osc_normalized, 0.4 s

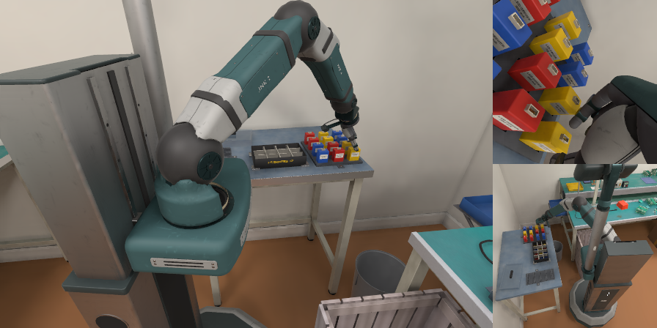R 520 532 67, 45 -10 -88, 12 99 -5, 23, tips 15 21 124, 15 74 126, 6 43 74. Base. Camera 196 -380 497, -9 86 -49, 100 9 -3

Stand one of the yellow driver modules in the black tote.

[0.001, 0.001, -0.054, 0.000, 0.000, 0.000, 0.57, 0.000, 0.019, 0.000, 0.000, -0.021, 0.000, 0.000, 0.000, 0.000, 0.000, 0.000, 0.000]
